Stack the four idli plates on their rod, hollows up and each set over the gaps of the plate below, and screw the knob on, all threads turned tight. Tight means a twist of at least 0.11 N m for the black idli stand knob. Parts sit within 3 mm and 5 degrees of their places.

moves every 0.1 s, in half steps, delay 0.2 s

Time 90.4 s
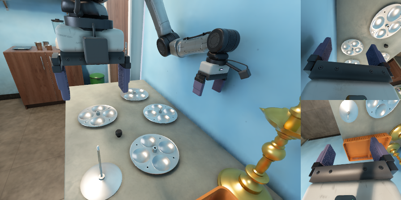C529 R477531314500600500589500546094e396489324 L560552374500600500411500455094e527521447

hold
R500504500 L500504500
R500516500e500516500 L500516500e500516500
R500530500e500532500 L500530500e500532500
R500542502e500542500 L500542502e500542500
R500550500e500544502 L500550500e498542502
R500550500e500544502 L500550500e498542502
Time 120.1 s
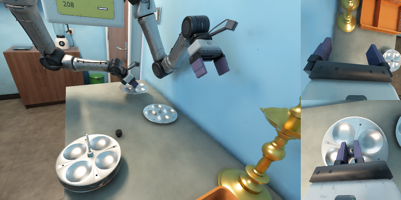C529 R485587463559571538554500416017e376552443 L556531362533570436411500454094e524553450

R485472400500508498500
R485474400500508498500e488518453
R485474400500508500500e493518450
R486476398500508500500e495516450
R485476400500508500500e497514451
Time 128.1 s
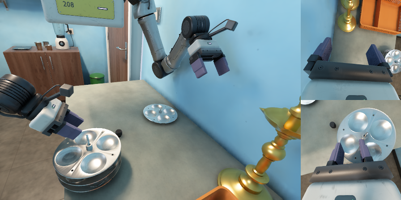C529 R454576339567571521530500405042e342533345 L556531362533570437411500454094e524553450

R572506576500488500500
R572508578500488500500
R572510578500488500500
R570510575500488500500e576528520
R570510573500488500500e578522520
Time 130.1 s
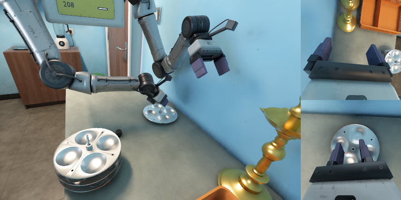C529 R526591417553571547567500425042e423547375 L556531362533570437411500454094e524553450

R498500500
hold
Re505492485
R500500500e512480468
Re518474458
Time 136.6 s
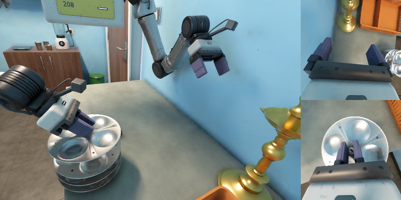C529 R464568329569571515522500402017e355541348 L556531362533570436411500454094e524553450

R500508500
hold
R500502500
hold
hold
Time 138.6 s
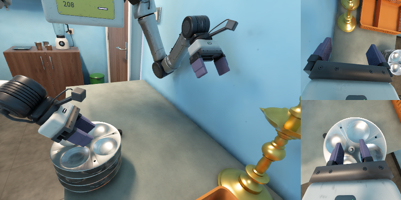C529 R463572328569571515522500402042e355542350 L556531362533570436411500454094e524553450

R514482545457454513500
R520496548457450513500e532486467
R522502549459446513500
R524502549461444515500
R524502549463444516500
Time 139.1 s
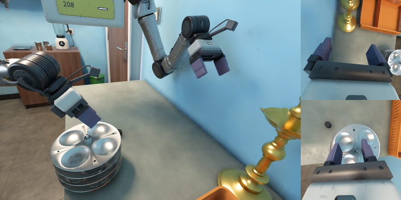C529 R465566339557582512557472422052e357538343 L556531362533570437411500454094e524553450

R524502549465444514500
R522502549469442517500
R522500549471440517500
R522500549473438517500e569478476
R522502549476440518500e571476476
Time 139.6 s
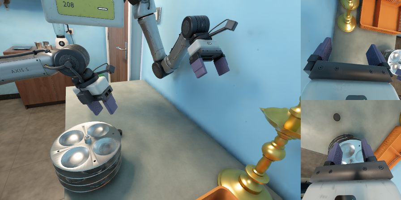C529 R471567352538592508591465476052e371535336 L555531362533570436411500454094e524553450

R522506547478438519500
R522510547481436517500
R517522540485438518500
R511538530486436520500
R503550515488436520500
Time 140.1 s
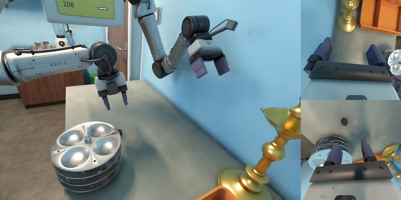C529 R477570366516599504589484544052e395529331 L556531362533570437411500454094e524553450

R499556506490440521500
R498572502496458513500e527498507
R500584500499478506500
R498576500500492502500
R498554502
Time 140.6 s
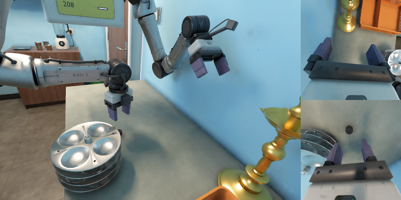C529 R477585368501600500562499578052e404527332 L556530362533570436411500454094e524553450

R500528500500500500500
hold
hold
hold
R496516499
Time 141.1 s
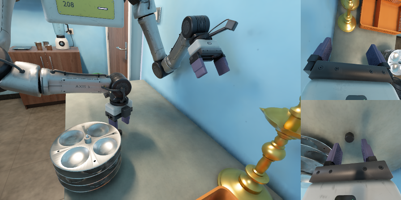C529 R477595368500600500561500579052e404531336 L556531362533570436411500454094e524553450

R494534499
R494544499
R496546499
R498538500
R500526500
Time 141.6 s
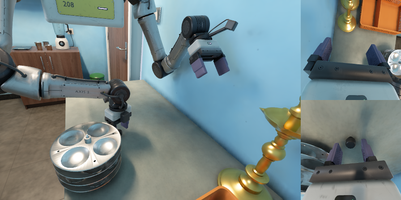C529 R476603368500600500561500579052e404533338 L556531362533570436411500454094e524553450

R500512500
R500504500
hold
R500500500500500500460
R500498500500500500460
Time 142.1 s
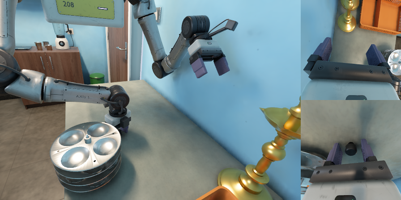C529 R476608368500600500561500579052e403535340 L556531362533570436411500454094e524553450

R500498500500500500460
R500500500500500500460
R500500500500500500460
R500500500500500500467
hold
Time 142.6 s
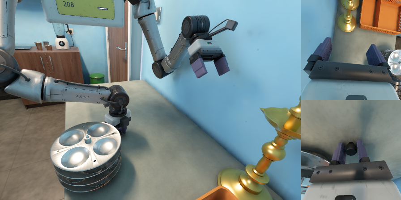C529 R476608368500600500561500579028e403535340 L556531362533570436411500454094e524553450

hold
hold
hold
R500478500500490500500e505484485
R500454500500474500500
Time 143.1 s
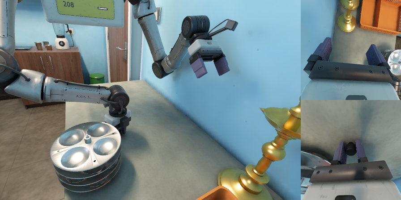C529 R476608368500600500561500579028e403535340 L556531362533570436411500454094e524553450

R501440496500446500500
R499436496500418500500
R497434491500404500500e519434451
R495432485500400502500e519426451
R492434476500400502500e512424453
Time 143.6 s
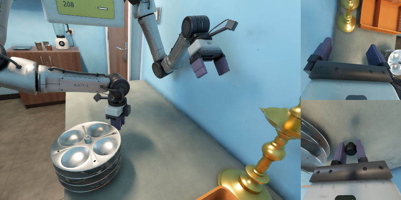C529 R476594367501600500516500599028e405527332 L556531362533570436411500454094e524553450

R489440470502400500500e504424456
R487446461502400500500e495424459
R484452452500400500500e491426462
R481460448500400500500
R480466444500400500500
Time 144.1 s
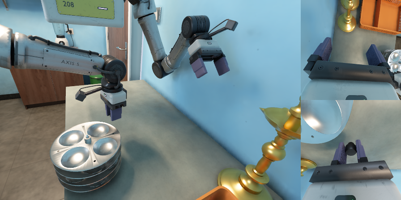C529 R473577359500600500429500571028e407506320 L556531362533570436411500454094e524553450

R480470440500400500500
R479472437500398500500
R477474437500398500500e475440481
R476478439498400500500
R478486439498404500500
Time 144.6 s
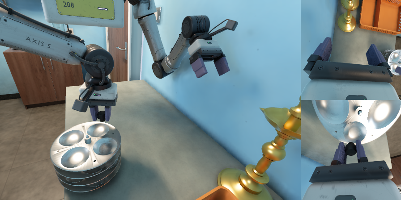C529 R467568343500600501401500483028e401489312 L556531362533570436411500454094e524553450

R482496444500412500500
R485508457500438500500
R490518474500466500500
R496516489
R500506498500496500500
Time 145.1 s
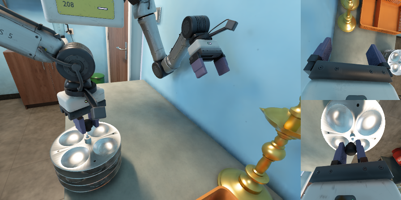C529 R462568328500600500440500420028e394480309 L556531362533570436411500454094e524553450

hold
R500500500
hold
R500502500
R500504500500498500500
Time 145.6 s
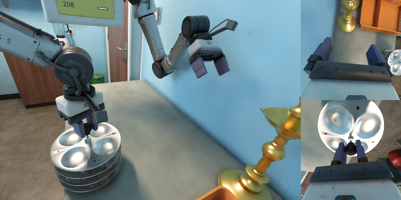C529 R462569328500600500442500419028e394480309 L556531362533570436411500454094e524553450

R500506502500488500500
R500506502500478500500
R500506500500472500500
R500504500500470500500
R500504500500468500500
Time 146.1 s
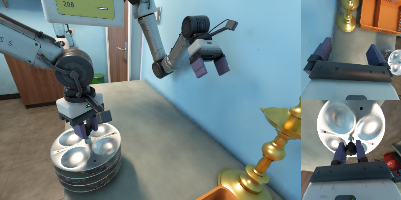C529 R462570328500600500451500413028e395481309 L556531362533570436411500454094e524553450

R500504500500470500500e510490500
R500504500500476500500
R502504502500484500500
R500504500500492500500
R500504500
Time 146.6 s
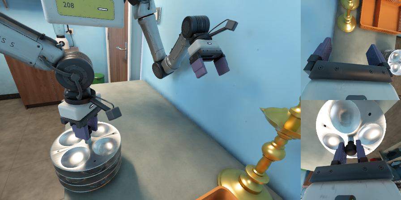C529 R462571328500600500476500403028e397479309 L556531362533570436411500454094e524553449

hold
hold
R500504500500548500500
R500504498500598500500
R500504498500616500500
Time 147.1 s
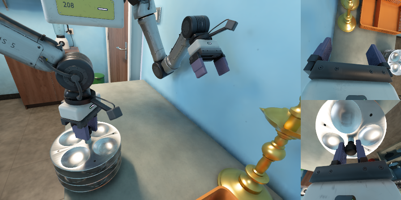C529 R462572328500600500474500404028e397480309 L555531362533570436411500454094e524553449

R498504498500616500500e487520502
R498504498500618500500
R498504498500618500500
R498504498500618500500
R498504500500618500500e487524504
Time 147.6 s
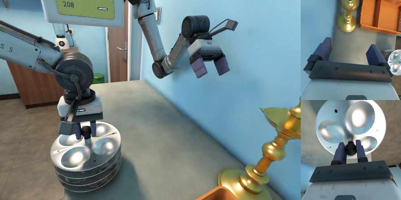C529 R462572328500600500403500477028e393485309 L556531362533570436411500454094e524553450

R498504500500618500500
R498504500500618500500
R498504500500618500500e485526505
R498504500500618500500
R498504502500618500500
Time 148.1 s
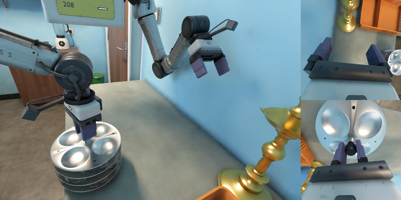C529 R461572328500600500443500582028e388493311 L556531362533570436411500454094e524553450

R498504502500618500500e486528508
R498504502500618500500
R498504502500616500500
R500504502500616500500e488528510
R500504502500618500500
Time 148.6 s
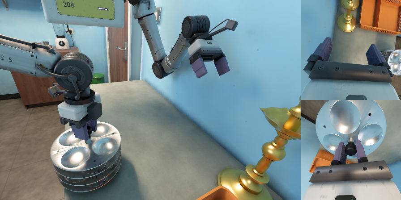C529 R461572328500600500537500593028e386499312 L556531362533570436411500454094e524553449

R500504502500618500500
R500504502500618500500e489532514
R500504502500618500500
R502504502500618500500
R502504500500618500500e493530515
